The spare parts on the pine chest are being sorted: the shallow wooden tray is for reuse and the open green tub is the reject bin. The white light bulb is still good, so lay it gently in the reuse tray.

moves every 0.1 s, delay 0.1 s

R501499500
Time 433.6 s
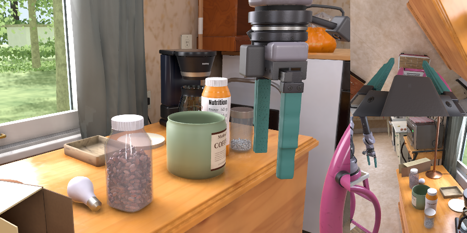C514 R531541358500600500492500600080e557385373

R496500504500502500500
R489502509500506500500
R479505516500509500500
R470507522500511500500
R462508528500513500500
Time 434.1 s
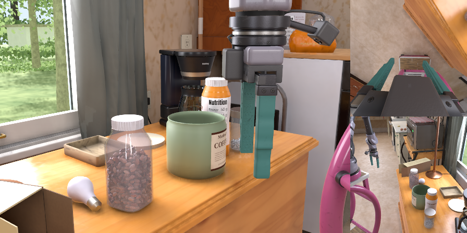C514 R522544364500600500504500600080e552388377

R457508531500513500500
R455509533500513501500
R455509533500513501500
R454509532500513500500
R454509532500513500500
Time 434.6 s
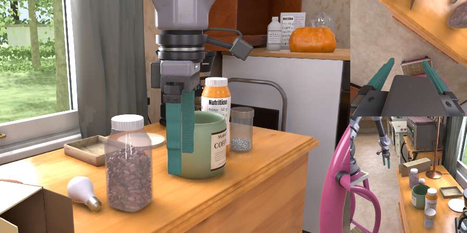C514 R498549380500600500528500596080e539397389

R455509532500514501500
R455509533500514501500
R455510533500513501500
R455510534500513500500
R457510535500513500500
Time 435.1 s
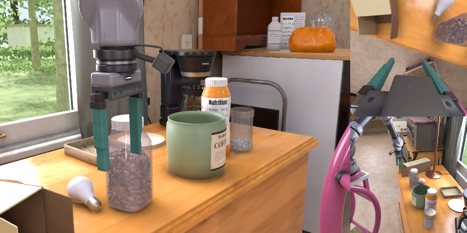C514 R474555397501600500550500586080e529411398

R458511536500513501500
R460512536500513501500
R461513539500513501500
R464514541500513501500
R468516543500513501500
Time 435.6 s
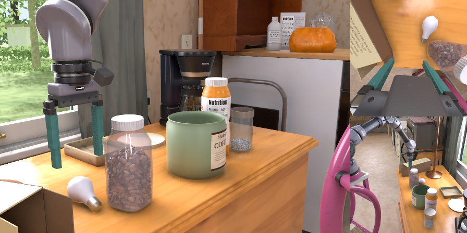C514 R452562417500600500570500572080e521430409

R474519546500513501500
R482521548500513500500
R493521545500513500500
R503520538501512501500
R509515529501511501500
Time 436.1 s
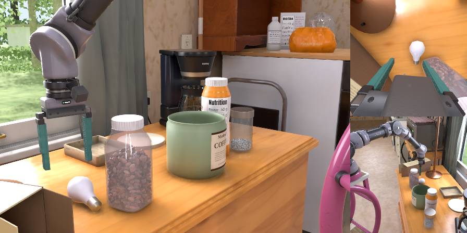C514 R444573440501600500584500554080e517448422

R510511520500509501500
R507506511500505501500
R504501504500502500500
hold
hold
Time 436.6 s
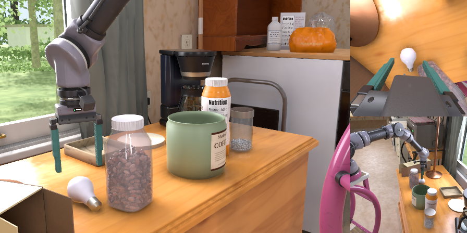C514 R447577446500600500589500546080e517449425

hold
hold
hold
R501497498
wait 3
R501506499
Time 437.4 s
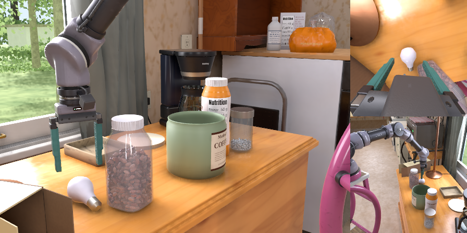C514 R447576446500600500589500546080e517448425

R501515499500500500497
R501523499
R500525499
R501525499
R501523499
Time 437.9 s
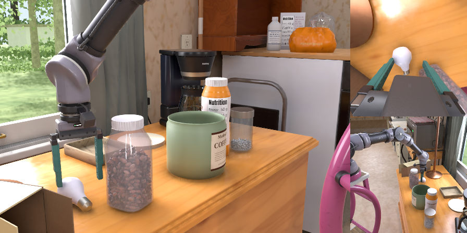C514 R447587445500600499589501546077e517459426

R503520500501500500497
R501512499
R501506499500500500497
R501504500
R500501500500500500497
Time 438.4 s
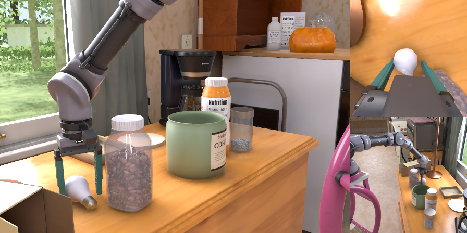C514 R447595445500600500589500546071e518467426

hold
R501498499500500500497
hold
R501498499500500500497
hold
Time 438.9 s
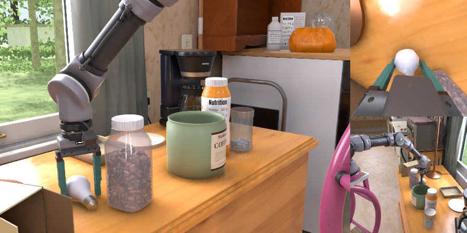C514 R447595445500600500589500546062e518467426

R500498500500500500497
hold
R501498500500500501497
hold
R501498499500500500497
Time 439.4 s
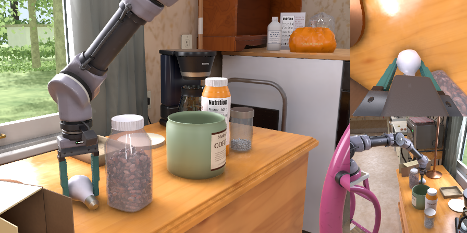C514 R447595445500600500589501546056e518466426

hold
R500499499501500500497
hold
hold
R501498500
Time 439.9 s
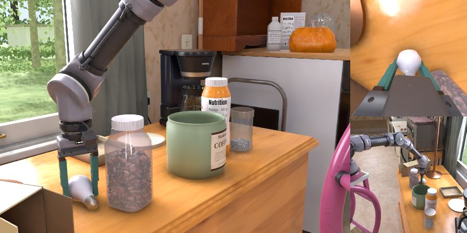C514 R447595445500600500589500546054e518467426

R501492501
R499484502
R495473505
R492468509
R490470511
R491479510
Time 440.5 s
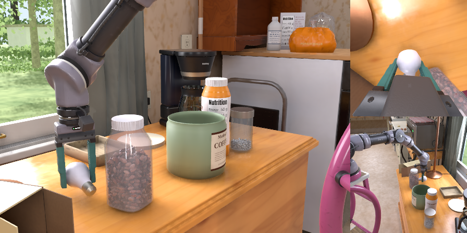C514 R444584448500600500589500546054e517459427

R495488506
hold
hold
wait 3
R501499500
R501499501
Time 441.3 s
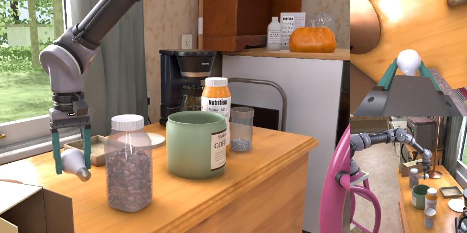C514 R442580450500600500589500546054e517458428

hold
hold
hold
R500497509501497502500
R499495520503493504500
R499493533505490506500
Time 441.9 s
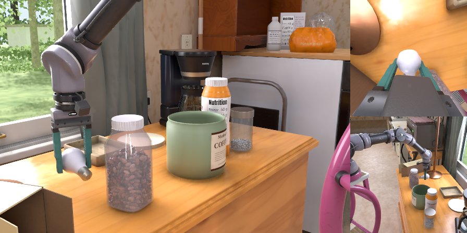C514 R442580455497600502586501550054e518457431

R498492541507489506500
R499491550507488507500
R500491553507488507500
R501491557507488507500
R501492555507487507500
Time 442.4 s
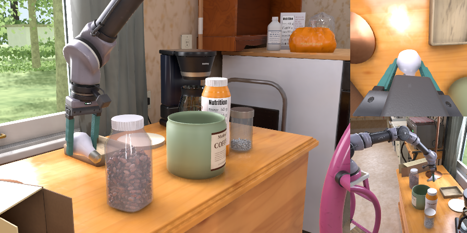C514 R441576481484598512573504568054e520452443

R504495556507487507500
R504496556507488507500
R505499555507488507500
R506502554507488507500
R507506548507488507500
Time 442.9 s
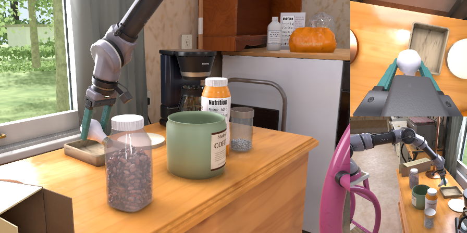C514 R442576510468593518555503583054e527453463

R506509540506489507500
R505512527505491506500
R504514516504493505500
R501512505503496503500
R501511501501498501500
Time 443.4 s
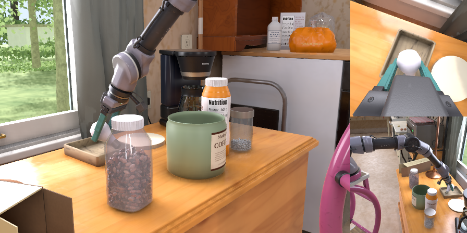C514 R444583524457588520542500591054e534461476

R500507499
R501505501
R497504501
R495505502
R495506501
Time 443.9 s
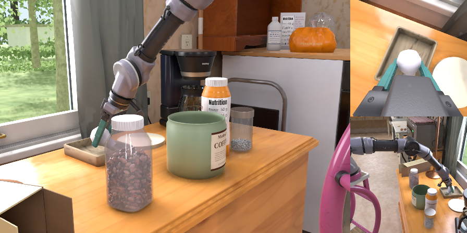C514 R442587524457588519541500591054e534467476

R495505502
R495506502
R496507502
R496508501
R497507501
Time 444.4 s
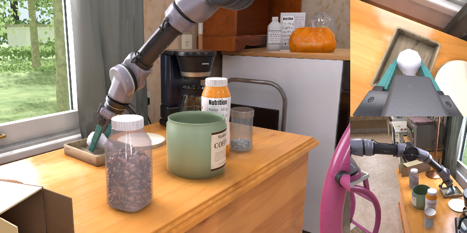C514 R440591526458589519541500591054e535477474

R498505501
R499502501
R500500500
hold
R501500499
hold
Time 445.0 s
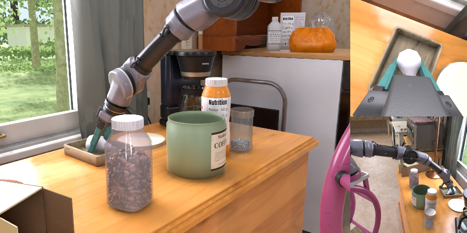C514 R439593526457588519541500591053e535481474

R501498499
hold
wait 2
R500498500500500500513
hold
R501498499
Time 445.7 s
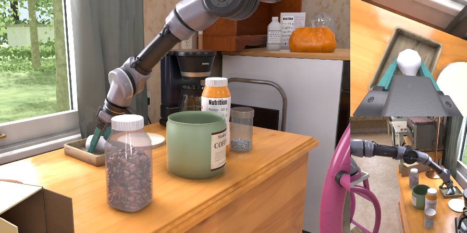C514 R439593526457588519541500591053e535481474

hold
hold
R501493499
R501486499
R500473500
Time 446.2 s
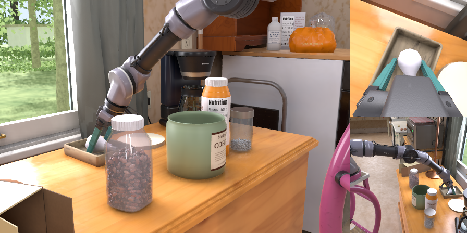C514 R439591526457588519541500591066e535477474

R501463499500500500513
R501453499
R501450499
R501455500
R501466500
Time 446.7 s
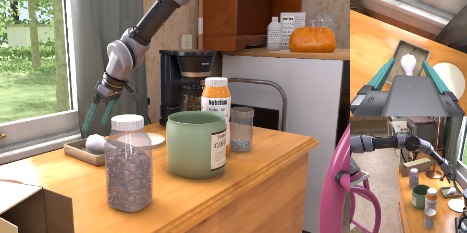C514 R439569526457588519541500591079e533453476

R501481499
hold
R501498499
hold
hold
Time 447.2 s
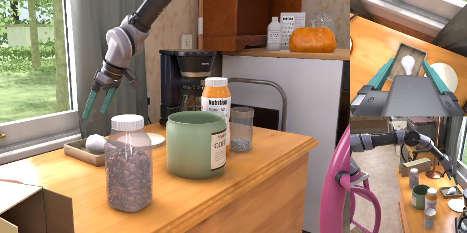C514 R439565526457588519541500591079e534449476

hold
hold
hold
hold
hold
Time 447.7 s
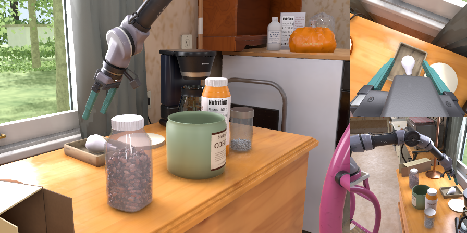C514 R439565526457588519541500591079e534449476

done
